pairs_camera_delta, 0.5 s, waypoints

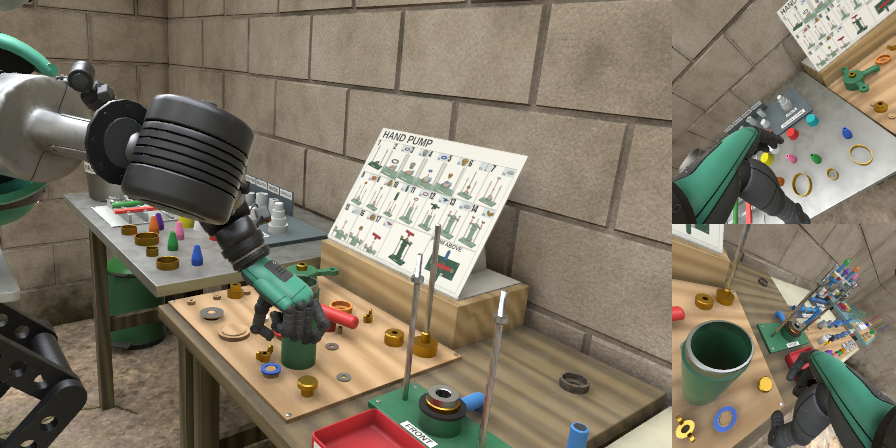R -72 180 861, -6 96 26, 95 14 -28, 28, tips 16 16 111, 17 74 107, 6 43 73, -10 41 65, -21 39 59. L -455 -133 1308, -6 96 27, -81 11 -58, 96, tips 15 12 123, 21 -106 124, 4 -106 125, -12 -107 122, -28 -104 102. Camera 501, 6 -96 -27

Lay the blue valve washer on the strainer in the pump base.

R: position x=-32 y=+42 z=+67 rotation rx=-0.3 ry=+2.8 rz=+1.7 grip=-2 thumb thumb_x=+0 thumb_y=+2 thumb_z=-6 index index_x=+0 index_y=+1 index_z=+0 middle middle_x=+0 middle_y=+0 middle_z=+1 ring ring_x=+0 ring_y=+0 ring_z=+1 little little_x=+0 little_y=+0 little_z=+0 | L: position x=+0 y=+0 z=+0 rotation rx=+0.0 ry=+0.0 rz=+0.0
